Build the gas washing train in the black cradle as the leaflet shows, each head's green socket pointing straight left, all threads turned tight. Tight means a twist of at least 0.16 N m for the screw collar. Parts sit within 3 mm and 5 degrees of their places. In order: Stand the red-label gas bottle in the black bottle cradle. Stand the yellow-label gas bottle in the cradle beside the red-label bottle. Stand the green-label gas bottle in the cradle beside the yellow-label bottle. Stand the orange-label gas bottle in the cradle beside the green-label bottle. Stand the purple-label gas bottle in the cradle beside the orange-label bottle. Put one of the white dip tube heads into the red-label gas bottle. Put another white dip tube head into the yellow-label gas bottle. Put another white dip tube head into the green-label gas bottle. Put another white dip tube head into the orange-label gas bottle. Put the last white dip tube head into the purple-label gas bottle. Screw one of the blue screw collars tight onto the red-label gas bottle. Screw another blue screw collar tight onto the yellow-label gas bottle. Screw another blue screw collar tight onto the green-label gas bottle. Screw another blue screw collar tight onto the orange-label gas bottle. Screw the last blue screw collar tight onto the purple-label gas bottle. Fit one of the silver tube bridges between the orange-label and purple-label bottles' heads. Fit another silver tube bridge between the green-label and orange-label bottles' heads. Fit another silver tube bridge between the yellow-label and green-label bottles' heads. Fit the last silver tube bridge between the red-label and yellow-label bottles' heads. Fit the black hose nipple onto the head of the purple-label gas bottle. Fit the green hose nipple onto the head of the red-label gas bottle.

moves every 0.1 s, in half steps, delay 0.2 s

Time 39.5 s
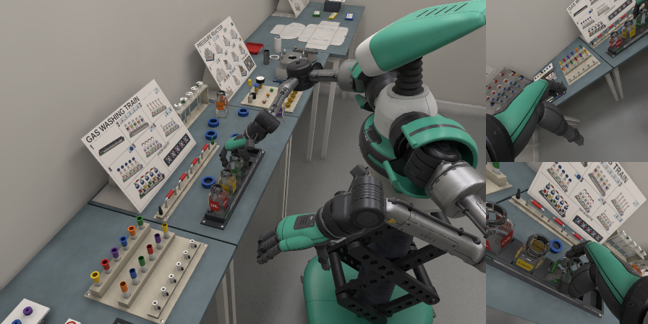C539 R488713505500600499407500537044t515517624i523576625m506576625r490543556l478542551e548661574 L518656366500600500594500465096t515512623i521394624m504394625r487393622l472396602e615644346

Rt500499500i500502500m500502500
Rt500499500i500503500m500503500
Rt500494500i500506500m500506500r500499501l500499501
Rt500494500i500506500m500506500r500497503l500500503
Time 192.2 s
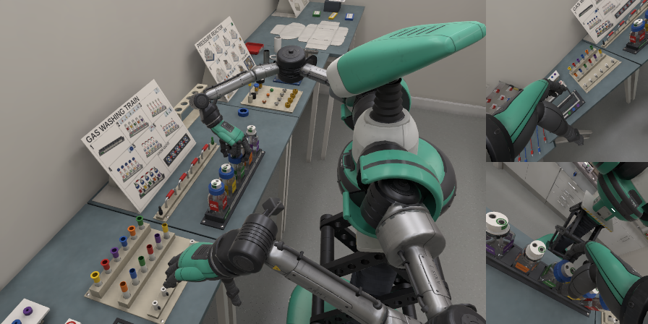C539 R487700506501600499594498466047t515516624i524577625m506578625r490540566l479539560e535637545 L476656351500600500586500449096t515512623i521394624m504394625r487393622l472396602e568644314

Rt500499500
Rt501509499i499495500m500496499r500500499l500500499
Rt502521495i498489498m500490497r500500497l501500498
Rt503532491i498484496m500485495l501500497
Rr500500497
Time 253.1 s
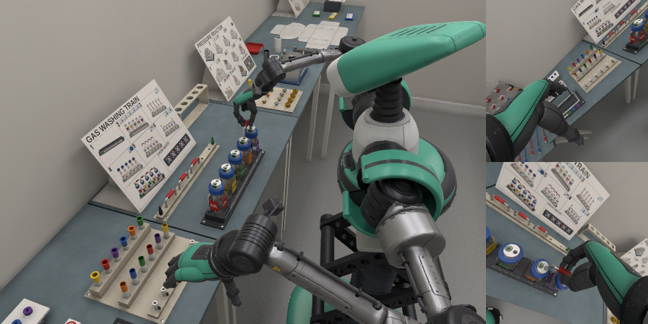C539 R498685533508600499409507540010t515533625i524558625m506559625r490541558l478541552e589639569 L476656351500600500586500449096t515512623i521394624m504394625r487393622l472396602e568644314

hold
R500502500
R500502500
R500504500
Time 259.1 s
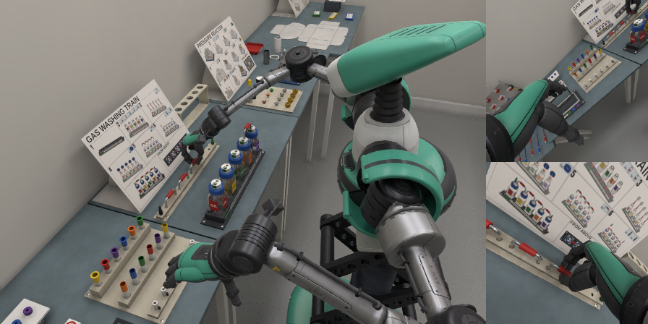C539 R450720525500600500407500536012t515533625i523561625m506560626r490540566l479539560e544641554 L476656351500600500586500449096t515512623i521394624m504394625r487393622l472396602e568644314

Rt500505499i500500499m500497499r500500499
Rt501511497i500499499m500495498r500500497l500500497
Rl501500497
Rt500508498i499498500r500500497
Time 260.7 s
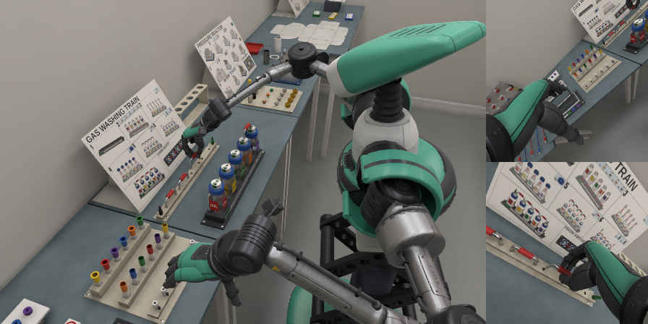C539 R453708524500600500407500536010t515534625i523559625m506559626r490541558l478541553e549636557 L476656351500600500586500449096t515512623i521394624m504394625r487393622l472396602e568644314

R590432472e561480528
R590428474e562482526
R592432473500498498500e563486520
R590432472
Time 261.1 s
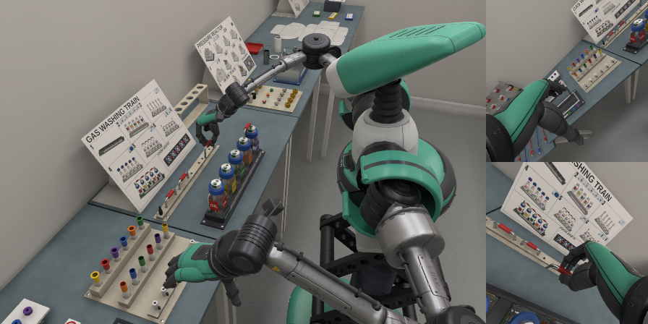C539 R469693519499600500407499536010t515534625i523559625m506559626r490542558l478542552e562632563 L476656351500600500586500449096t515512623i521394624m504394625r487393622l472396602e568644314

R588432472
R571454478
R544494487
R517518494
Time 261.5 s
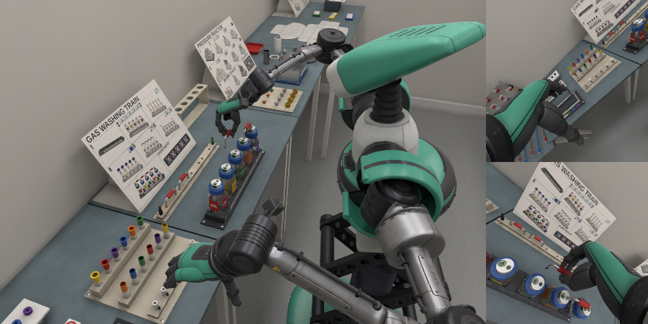C539 R487680514499600500406499535010t515534625i523559625m506559626r490542558l478542552e572631566 L476656351500600500586500449096t515512623i521394624m504394625r487393622l472396602e568644314

R504516499
R500504500
hold
hold
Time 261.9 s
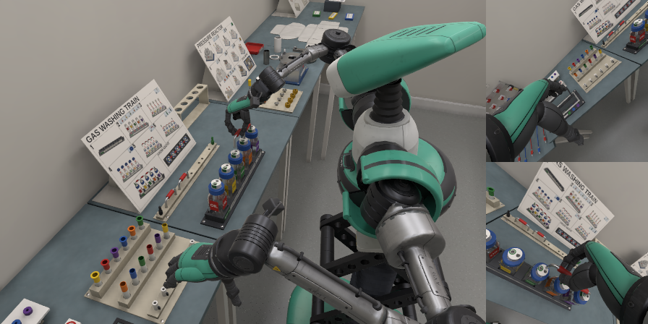C539 R490681513500600500406500535010t515534625i523559625m506559626r490542558l478542552e573632567 L476656351500600500586500449096t515512623i521394624m504394625r487393622l472396602e568644314

hold
hold
hold
R500504502500498500500
R501508504500496498500
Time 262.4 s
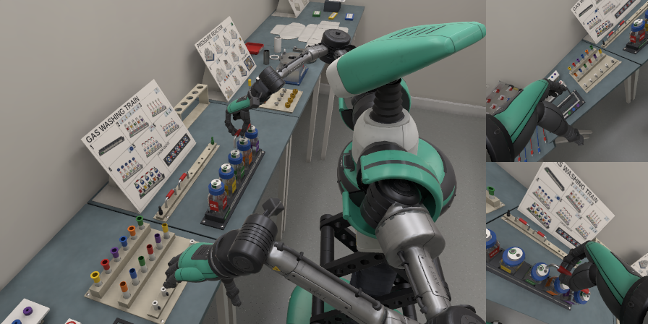C539 R491681513500600500406500535010t515534625i523559625m506559626r490542558l478542552e573632567 L476656351500600500586500449096t515512623i521394624m504394625r487393622l472396602e568644314

R503512505500494498500
R503510505500494498500
R503510505
R501508504
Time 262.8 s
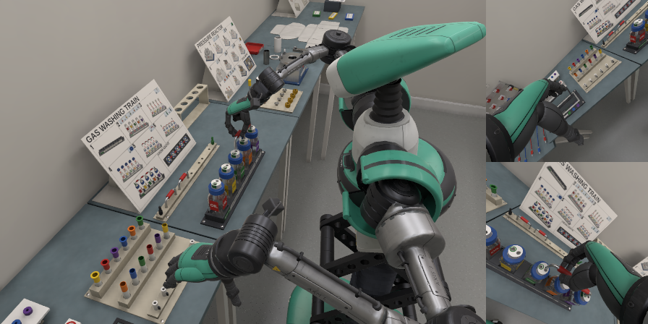C539 R491683514501600500405501532010t515534625i523559625m506559626r490542558l478542552e575633567 L476656351500600500586500449096t515512623i521394624m504394625r487393622l472396602e568644314

R500508502
R500506500
hold
R500502500
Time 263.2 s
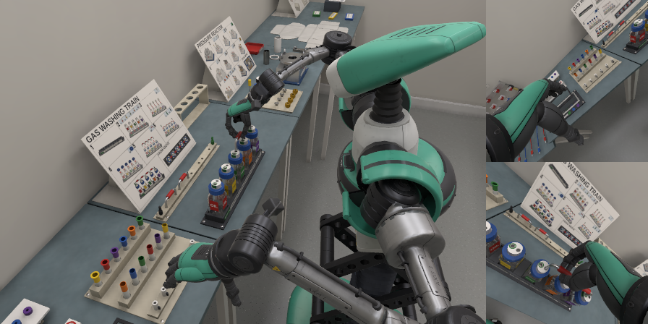C539 R491685514501600500405501531010t515534625i523559625m506559626r490542558l478542552e575634567 L476656351500600500586500449096t515512623i521394624m504394625r487393622l472396602e568644314

R500502500
R500502500
R500502500
R500502500
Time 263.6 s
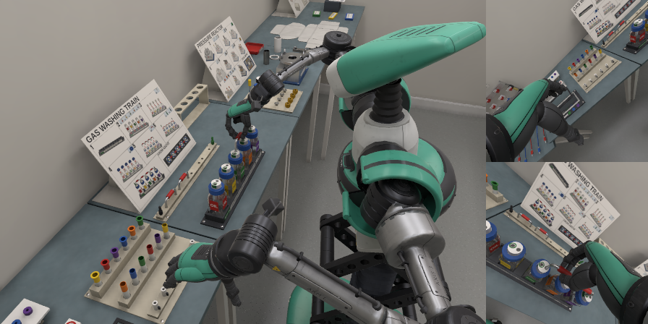C539 R491686514501600500405501531010t515534625i523559625m506559626r490542558l478542552e575634567 L476656351500600500586500449096t515512623i521394624m504394625r487393622l472396602e568644314

R500504500
R500504500
R500504500
R500504500
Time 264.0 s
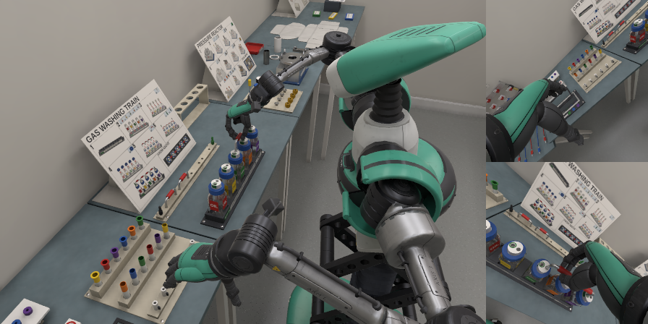C539 R491686514501600500405501531010t515534625i523559625m506559626r490542558l478542552e575634567 L476656351500600500586500449096t515512623i521394624m504394625r487393622l472396602e568644314

R500506500
R500506500
R502506500t500505499i500499500m500497499
Rt500501500i500499500m500499500
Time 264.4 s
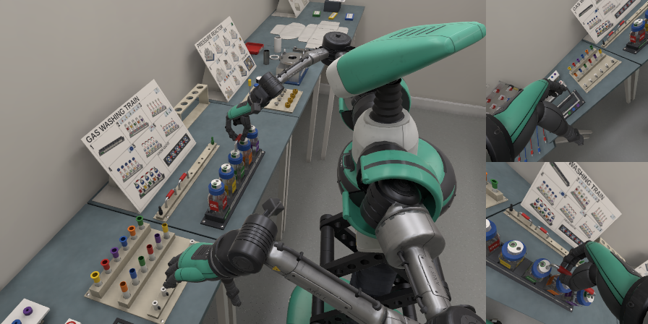C539 R491688514501600500405501532010t515534625i523559625m506559626r490542558l478542552e575634567 L476656351500600500586500449096t515512623i521394624m504394625r487393622l472396602e568644314

Rt500499500i500501500m500501500
Rt500499500i500502500m500502500
Rt500498500i500503500m500502500
Rt500497500i500503500m500503500
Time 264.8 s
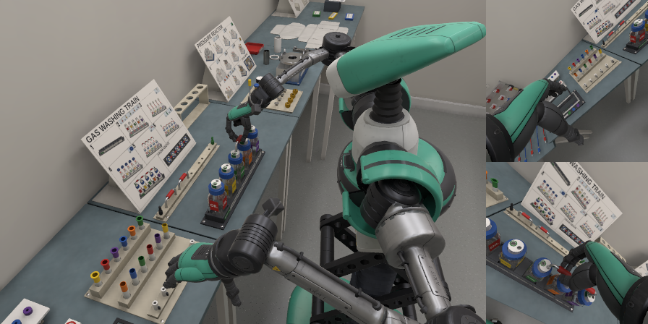C539 R491688514501600500405501531013t515532625i523561625m506560626r490542558l478542552e575634567 L476656351500600500586500449096t515512623i521394624m504394625r487393622l472396602e568644314

Rt500494500i500506500m500507500r500500502l500500502
Ri500504500m500506499r500500504
Rt500497499r500499503l501498504
Rr500500502l500499503
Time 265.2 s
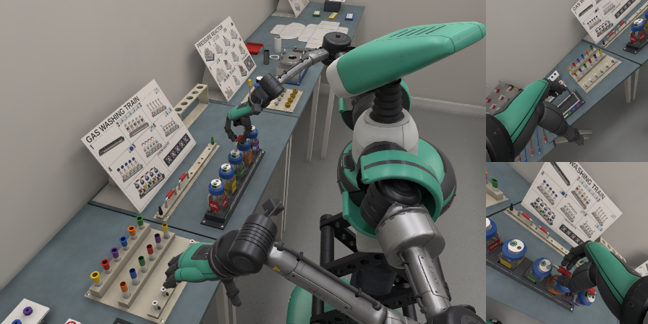C539 R491688514501600500405501531024t515527625i523566625m506566626r490542559l478542554e575634567 L476656351500600500586500449096t515512623i521394624m504394625r487393622l472396602e568644314

Rr500500502
Rr500500502l500500502
Rr500500502
Rr500500502
Rr500500502l500500501
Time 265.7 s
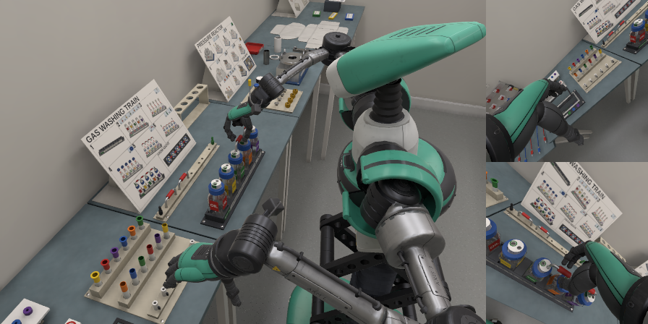C539 R491688514501600500405501531025t515527624i523566625m506567625r490541564l478540558e575634567 L476656351500600500586500449096t515512623i521394624m504394625r487393622l472396602e568644314

R500498500t500499500i500502500m500501500
R498480499
R490456494r500499501l501499501e490478494
R467452481
R438466464r500499501
R414496453500502500500
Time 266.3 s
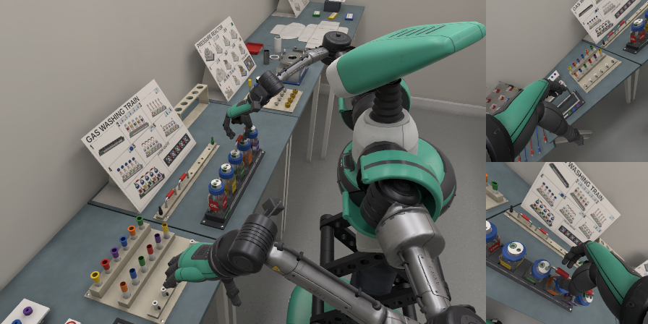C539 R490683513501600500405501532027t515526624i523568625m506568625r490541565l478540559e572631566 L476656351500600500586500449096t515512623i521394624m504394625r487393622l472396602e568644314

R404522454
R400536463500504502500e408492453
R399540475e415496449
R396538489
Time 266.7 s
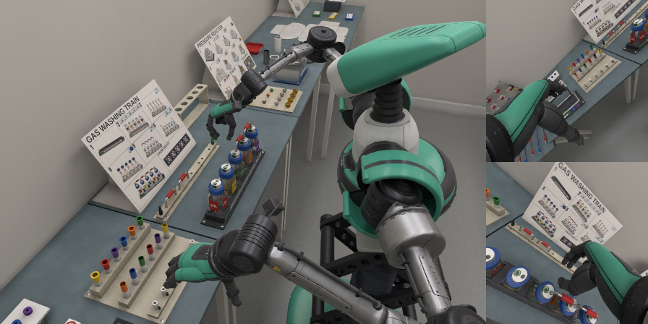C539 R473683505502600500405502532027t515526624i523568625m506568625r490540566l479539559e553627558 L476656351500600500586500449096t515512623i521394624m504394625r487393622l472396602e568644314

R397542499499502502500
R402550506
R414566509500502502500
R442586508501502504500e461536466
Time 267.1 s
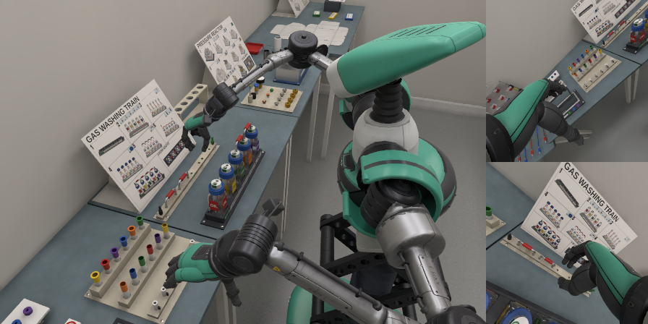C539 R452691502501600499406501534027t515526624i523568625m506568625r490540566l479539559e539630548 L476656351500600500586500449096t515512623i521394624m504394625r487393622l472396602e568644314

R470598505e474538478
R493588504
R501568504
R500538502
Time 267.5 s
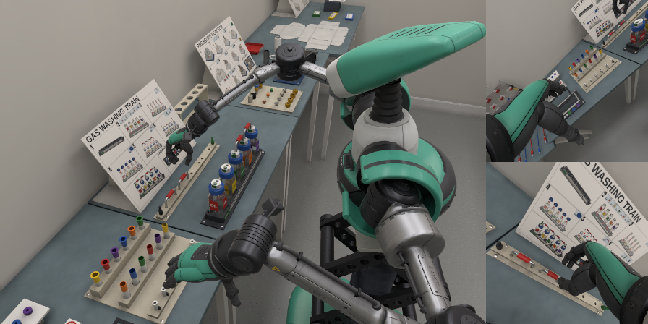C539 R442708503501600500406501535027t515526624i523568625m506568625r490540566l479539559e532637542 L476656351500600500586500449096t515512623i521394624m504394625r487393622l472396602e568644314

R500516502
hold
hold
hold
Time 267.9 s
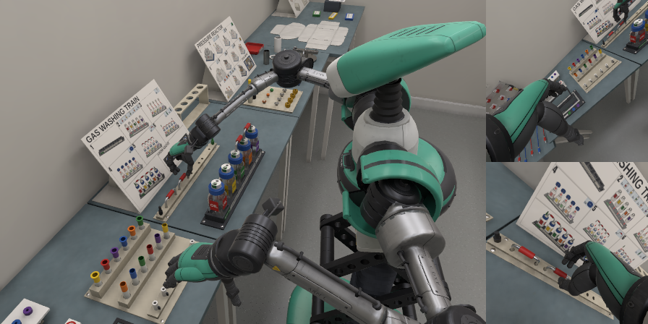C539 R442715504500600499406500535027t515526624i523568625m506568625r490540566l479539559e532640542 L476656351500600500586500449096t515512623i521394624m504394625r487393622l472396602e568644314

hold
R498518500500502500500m500499500
R498534500500504498500t500504500i500496500m500495500
R498530500
Ri500496500m500495500
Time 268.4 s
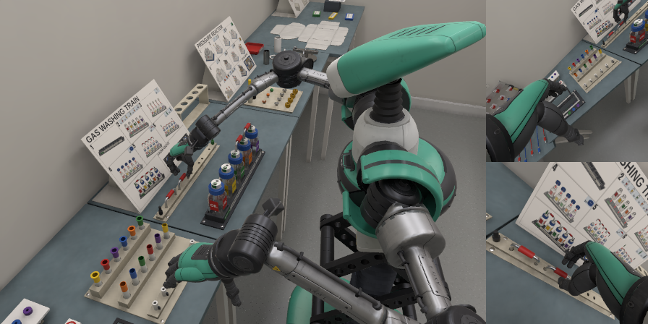C539 R442718504500600499407500536026t515526624i523568625m506567625r490540566l479539559e531642541 L476656351500600500586500449096t515512623i521394624m504394625r487393622l472396602e568644314

R500500500t500503500i500496500m500495500
Rt500503500i500496500m500495500
Ri500496500m500495500
Rt500503500i500496500m500495500
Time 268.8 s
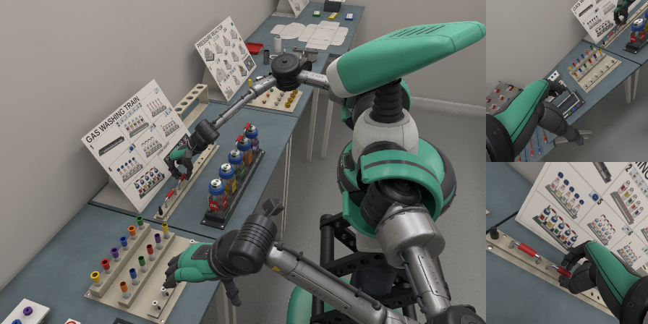C539 R442720504501600499407501537015t515531624i523562625m506560625r490540566l479539559e531642541 L476656351500600500586500449096t515512623i521394624m504394625r487393622l472396602e568644314

Rt500499500i500496500m500499500
Ri500496500
Ri500496500m500501499
Ri500495500
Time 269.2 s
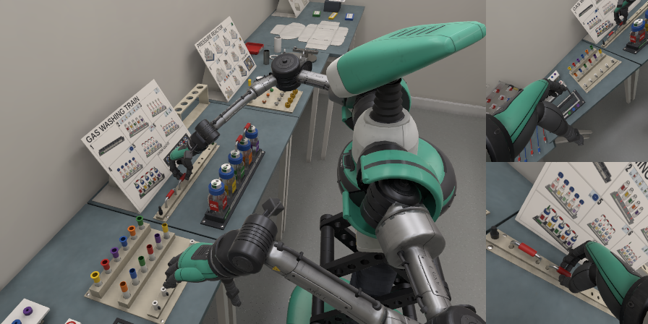C539 R442720504501600499407501537013t515530624i523558625m506558626r490540566l479539559e531642541 L476656351500600500586500449096t515512623i521394624m504394625r487393622l472396602e568644314

Rt500503500i500499500m500498500
Rt501508498i499499499m500496499r500501498l500500499
Rt501509498r500500497l500500497
Ri499496498m500496498l501500497
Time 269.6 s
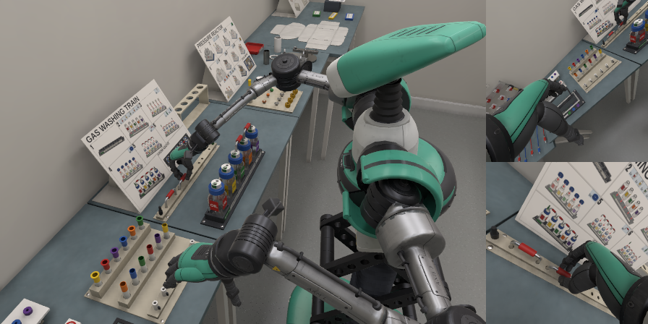C539 R442720504501600499407501537011t515531624i524557626m506557625r490540566l479539559e531642541 L476656351500600500586500449096t515512623i521394624m504394625r487393622l472396602e568644314

Rm500496499r500500497
Rr500500497l501501498
Rl500500498
Rr500500497l500500498
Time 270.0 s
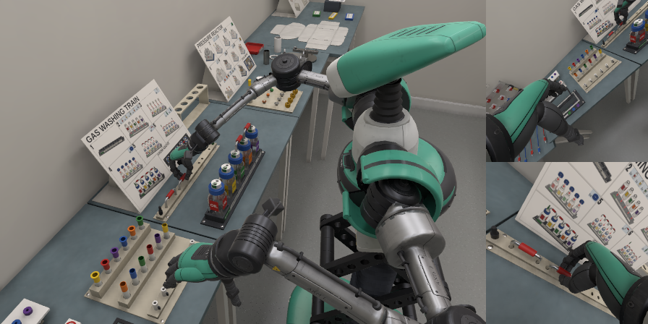C539 R442720504501600499407501537010t515531624i523556625m507557625r490540562l479539556e531642541 L476656351500600500586500449096t515512623i521394624m504394625r487393622l472396602e568644314

Rl500500498
R500488500
R500468500r500501498l500501499
R510442498e511468512
R528422495e519456520
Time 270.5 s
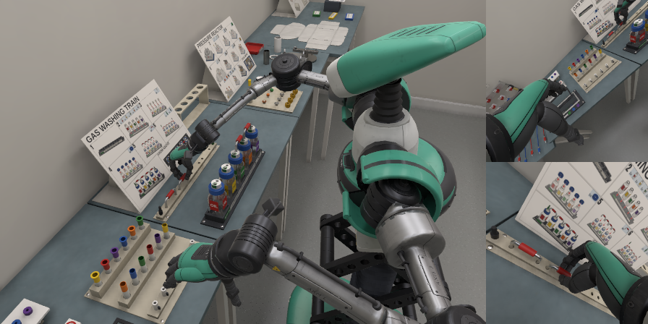C539 R442719504501600499407501537010t515531624i523556625m507556625r490540559l479540553e531641541 L476656351500600500586500449096t515512623i521394624m504394625r487393622l472396602e568644314

R549416490t500507498r499502499l500501499e532454531
R572422484e543462539
R585428479500498500500e546462538
R591428477
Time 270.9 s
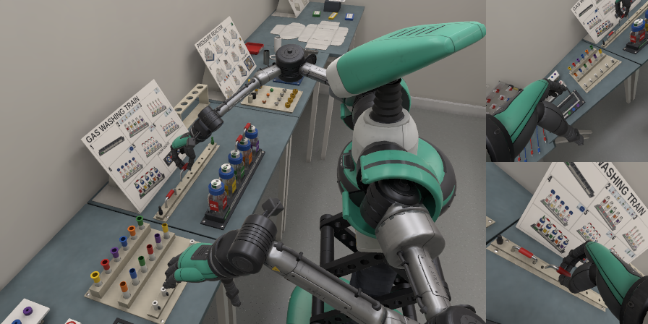C539 R448704502500600499407500537010t515531624i523556625m507556625r490542557l478541552e537633547 L476656351500600500586500449096t515512623i521394624m504394625r487393622l472396602e568644314

R594430479
R594432479
R592432479
R590432480e545472522
